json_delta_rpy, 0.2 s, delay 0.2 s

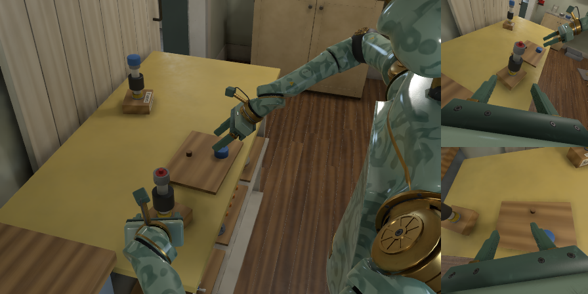R 518 -347 132, 66 18 -73, 27 -96 1, 66. L 517 56 193, 34 -80 -50, -92 -39 0, 72. Base. Camera 183 651 894, 25 -76 -60, -95 -32 2

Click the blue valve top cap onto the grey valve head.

{"right": {"position": {"x": -4.5, "y": -25.4, "z": -17.0}, "rotation": {"roll": 0.1, "pitch": 0.1, "yaw": -2.8}}}
